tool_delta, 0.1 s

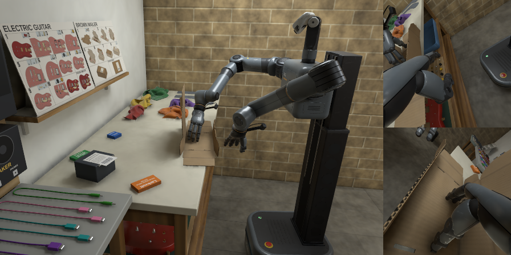R 40 608 1433, -12 99 0, -18 -2 -98, 96, tips 17 -13 122, 29 101 125, 6 107 125, -18 107 121. L 223 587 1159, 1 99 -16, 11 -16 -98, 72, tips 35 -60 102, 33 -143 96, 6 -153 101, -22 -145 96. Base. Camera 1465, 1 37 93, 100 -2 0

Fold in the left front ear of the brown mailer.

R502495514506501499490t500501500i499490502m500501500r500500499 L490533498481499505501t500500500i500500500m500498496r500501501
